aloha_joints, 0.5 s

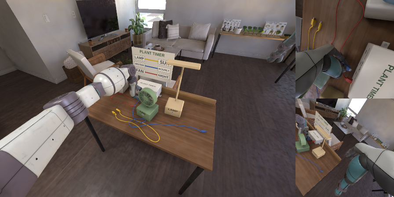R joints 86 80 -28 126 83 -96 41, 536 -397 513, 0 0 -100, 100 0 0, 119, tips 21 -14 152, 30 130 154, 6 130 155. L joints 88 19 -66 47 82 -81 145, 927 89 61, 29 -73 -61, 47 -45 76, 0, tips 24 -67 145, 31 -90 157, 9 -54 93. Torso joints 495. Base. Camera 190 6 670, 75 5 -66, 7 -100 0
[1.533, 0.339, -1.156, 0.829, 1.428, -1.422, 2.537, 0.00, 0.024, -0.067, 0.145, 0.031, -0.090, 0.157, 0.009, -0.054, 0.093, 1.507, 1.391, -0.492, 2.206, 1.447, -1.668, 0.715, 1.00, 0.021, -0.014, 0.152, 0.030, 0.130, 0.154, 0.006, 0.130, 0.155, 0.495, 0.000, 0.000, 0.000]

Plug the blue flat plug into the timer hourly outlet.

[1.518, 0.342, -1.158, 0.919, 1.337, -1.350, 2.883, 0.00, 0.027, -0.077, 0.139, 0.030, -0.075, 0.155, 0.009, -0.054, 0.093, 1.508, 1.390, -0.492, 2.205, 1.447, -1.669, 0.715, 1.00, 0.021, -0.014, 0.152, 0.030, 0.130, 0.154, 0.006, 0.130, 0.155, 0.495, 0.000, 0.000, 0.000]
